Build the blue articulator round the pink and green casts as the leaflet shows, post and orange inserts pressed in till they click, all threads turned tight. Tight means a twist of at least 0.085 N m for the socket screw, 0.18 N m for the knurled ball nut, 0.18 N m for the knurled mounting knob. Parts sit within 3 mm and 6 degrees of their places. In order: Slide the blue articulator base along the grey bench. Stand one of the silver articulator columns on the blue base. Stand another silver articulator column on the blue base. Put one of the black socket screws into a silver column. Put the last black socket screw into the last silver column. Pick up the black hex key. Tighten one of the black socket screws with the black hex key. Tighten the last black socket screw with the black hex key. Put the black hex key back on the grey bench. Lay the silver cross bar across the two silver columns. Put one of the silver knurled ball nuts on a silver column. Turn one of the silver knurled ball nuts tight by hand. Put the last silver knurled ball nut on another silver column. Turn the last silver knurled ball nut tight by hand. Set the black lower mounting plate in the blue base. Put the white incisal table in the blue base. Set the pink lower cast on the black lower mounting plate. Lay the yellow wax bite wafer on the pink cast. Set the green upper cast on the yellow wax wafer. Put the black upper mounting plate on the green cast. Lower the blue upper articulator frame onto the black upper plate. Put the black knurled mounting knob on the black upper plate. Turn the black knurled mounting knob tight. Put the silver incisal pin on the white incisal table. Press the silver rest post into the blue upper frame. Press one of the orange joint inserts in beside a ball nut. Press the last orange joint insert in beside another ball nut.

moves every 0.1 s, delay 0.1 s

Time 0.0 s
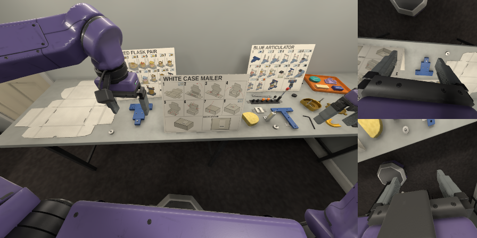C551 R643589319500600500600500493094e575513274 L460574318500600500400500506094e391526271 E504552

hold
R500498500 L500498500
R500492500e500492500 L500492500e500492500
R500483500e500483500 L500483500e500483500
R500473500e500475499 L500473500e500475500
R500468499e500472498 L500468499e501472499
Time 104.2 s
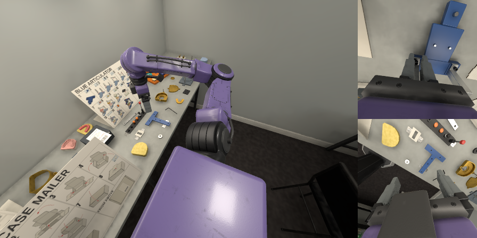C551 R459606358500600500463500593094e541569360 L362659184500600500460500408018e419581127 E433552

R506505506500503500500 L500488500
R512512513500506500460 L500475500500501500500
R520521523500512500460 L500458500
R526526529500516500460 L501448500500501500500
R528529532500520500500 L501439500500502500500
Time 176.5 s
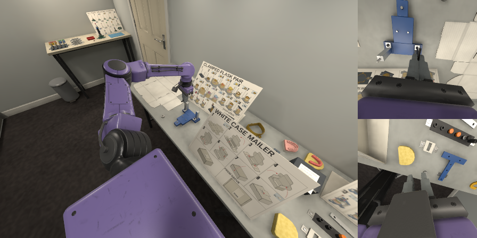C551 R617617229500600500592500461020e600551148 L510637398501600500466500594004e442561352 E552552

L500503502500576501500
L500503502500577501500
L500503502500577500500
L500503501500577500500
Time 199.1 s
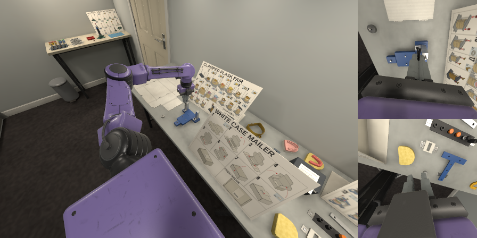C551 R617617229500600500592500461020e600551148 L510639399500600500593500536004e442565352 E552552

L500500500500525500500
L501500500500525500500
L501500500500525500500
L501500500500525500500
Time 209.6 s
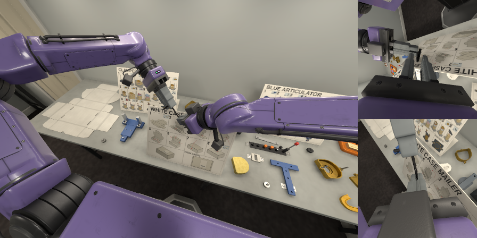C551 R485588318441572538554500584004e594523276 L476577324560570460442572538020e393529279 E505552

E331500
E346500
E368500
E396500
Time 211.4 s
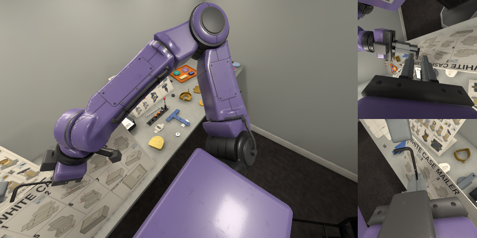C551 R419588270436572472459500591004e517526339 L406572259565570530436571471020e405528166 E447552

R517501564502508495500e540521523 L478521466495504510500
R522502567502510495500e545521521 L474532457494505514500
R527501566502511494500e548521517 L471539453493506518500
R530502565502512494500e549521513 L470541452492507520500
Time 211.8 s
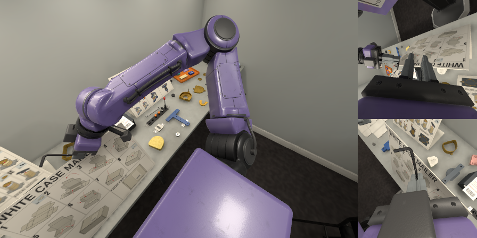C551 R424588291438575479468500595004e532533346 L398578247557579524427561470020e406531158 E447552

R533502564502513493500e548523509 L471540454492508521500
R535502564502514492500e546524506 L471540456492508522500e501522474
R538503563502514491500 L472539457493508522500e498536469
R540504562502515491500 L471539457493508522500e495550466
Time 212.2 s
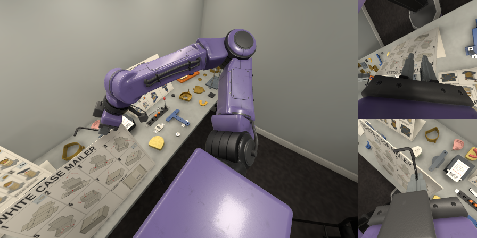C551 R434589310440579488480500598004e544539349 L390590233541590514414543472020e407535152 E447552

R541504560501515491500 L470540456494507522500e497560465
R542504559501516491500 L468541454494507522500e502563466
R544505558500516490500 L469541455495506520500e508563468
R546505558500517490500 L471538458496506517500e512558473
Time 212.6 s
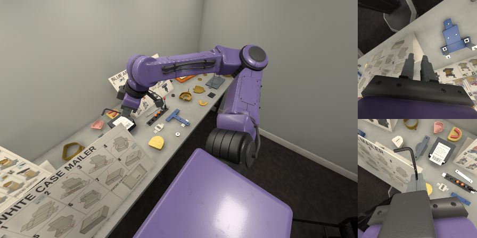C551 R449590333448585499499501600004e561553349 L378605217515599504404516479020e407558138 E447552

R548506557500517490500 L477531466497504513500
R549507555499517490500 L483523474498503509500
R550508554499517490500 L490513485
R551509553498518490500
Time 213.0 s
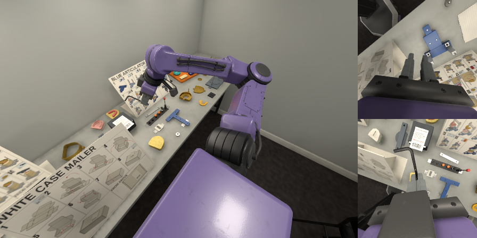C551 R465592352458590507518501598004e570567347 L371615206501600501401501483020e411572132 E447552

R552510552498518490500e516531492 L499502498499500501500
R553511550497518490500e515526490
R555513547497517490500e514522489
R556515545497517491500 L500500500
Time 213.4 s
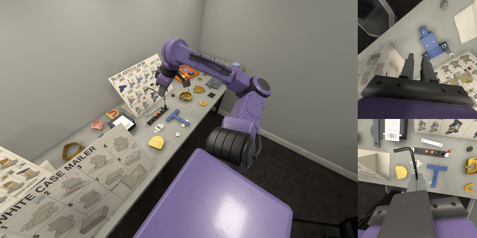C551 R480595366468594511535501594004e574575345 L370617204500600500401500483020e411572131 E447552

R556518543497517491500
R556521541496517492500
R556526538496516492500
R556531534496516492500
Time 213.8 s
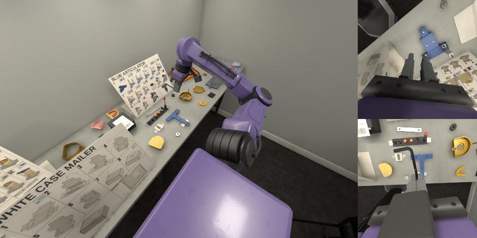C551 R500602383480597511554501584004e579584340 L370617204500600500401500483020e411572132 E447552

R554537529496515493500
R551543525495515493500
R545550519495514494500e507522485
R540556514495513494500e505523485
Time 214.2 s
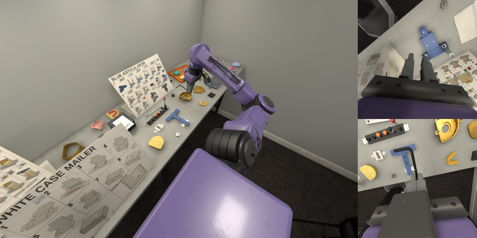C551 R518615393490599508568501574004e582591335 L370616205500600500401500483020e411572132 E447552

R532561509496513495500e504524485
R526565505496512495500e502523486
R518567501496511496500e500521488
R512568500497510497500e498520490
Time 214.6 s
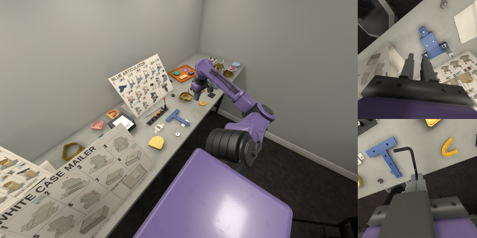C551 R529636395497600503578501563004e583598330 L370617204500600500401500483020e411572132 E447552

R507564499497508498500e496518493
R504558500498506498500e495516495
R502546500e495513496
R500534500e496510497
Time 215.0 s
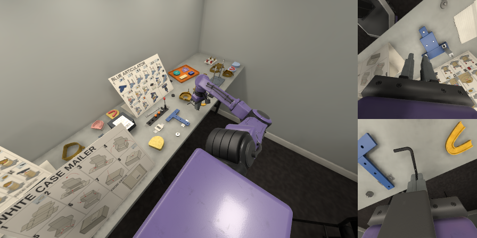C551 R532657395500600499583501556004e582604328 L370617204500600500401500483020e411572132 E447552

R500519500
hold
R500502500
hold
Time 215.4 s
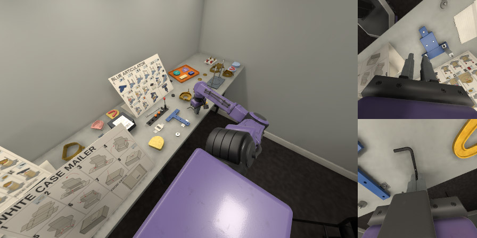C551 R532664395500600500583500555004e581605328 L370617205500600500401500483020e411572132 E447552

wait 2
R500502501
R500504501
R500506500
R500507500
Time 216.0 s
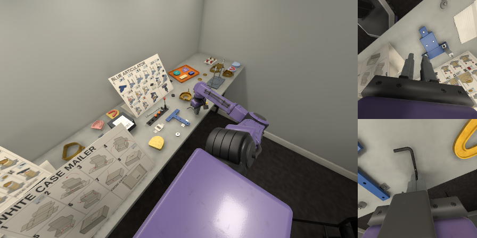C551 R532665395500600500583500555004e581605328 L370617205500600500401500483020e411572132 E447552

R500507499
R500506500
hold
R500503500
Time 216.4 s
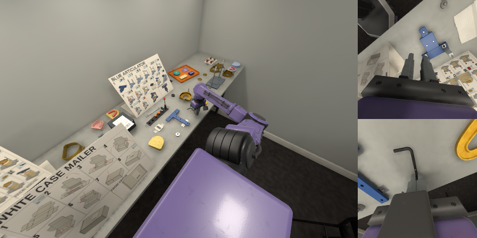C551 R532666396500600500583500555004e581606328 L370617205500600500401500483020e411572132 E447552

R500500500
hold
hold
hold
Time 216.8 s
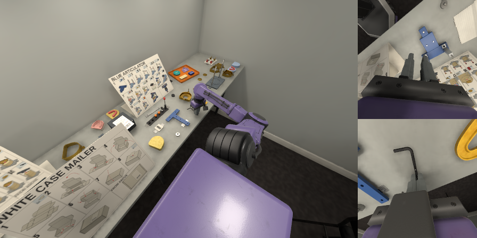C551 R531666395500600500583500555004e581606328 L370617204500600500401500483020e411572132 E447552

hold
hold
R500500500500500500510
hold
hold
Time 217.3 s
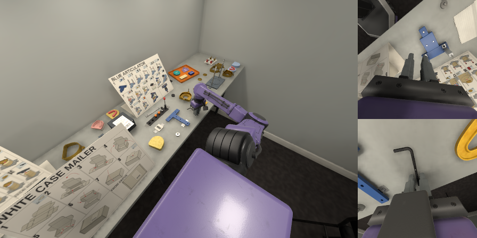C551 R532666395500600500583500555014e581606328 L370617205500600500401500483020e411572132 E447552

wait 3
R500490500500501500500
R499478500500503500500
R493461500500508500500e504484507
R485452499500513500500e501479513
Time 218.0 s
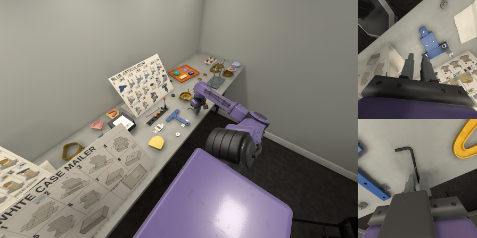C551 R531660395500600500585500552014e582603328 L370617204500600500401500483020e411572132 E447552

R470452499500518500500e495473521
R457460499500521500500e489465529
R448472500499523500500e483458534
R445481500499523500515
